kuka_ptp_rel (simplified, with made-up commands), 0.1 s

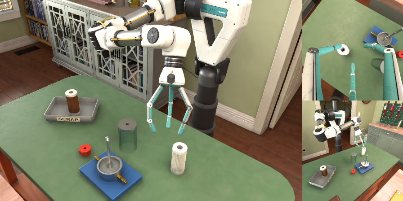R joints 73 18 -72 111 -122 91 -10, 470 133 167, 37 27 -89, 14 -96 -23, 83, tips 0 -48 199, 42 24 200, -42 24 199. Torso joints 505. Camera 1010 551 744, -61 -56 -56, -69 73 2

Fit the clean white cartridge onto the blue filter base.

PTP_REL {A1 -0.43, A2 -0.65, A3 -0.68, A4 -0.48, A5 -0.96, A6 -0.91, A7 -0.36}
GRIP(83.4)
